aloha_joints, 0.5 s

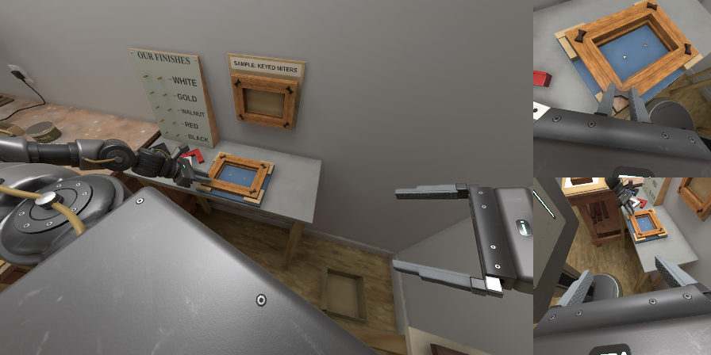R joints 129 49 -115 144 -19 14 -86, 326 -75 343, -8 79 -61, 97 20 14, 110. L joints 88 107 -124 124 -19 -4 -114, 346 485 55, 59 -32 -74, -47 -88 0, 25. Torso joints 780. Camera 113 42 609, 52 35 -78, 55 -83 0
[1.535, 1.860, -2.163, 2.165, -0.326, -0.063, -1.995, 0.22, 2.257, 0.852, -2.006, 2.509, -0.324, 0.252, -1.509, 1.00, 0.780]

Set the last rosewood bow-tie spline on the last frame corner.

[1.534, 1.859, -2.168, 2.164, -0.321, -0.063, -1.997, 0.36, 2.257, 0.853, -2.007, 2.510, -0.324, 0.251, -1.510, 1.00, 0.780]
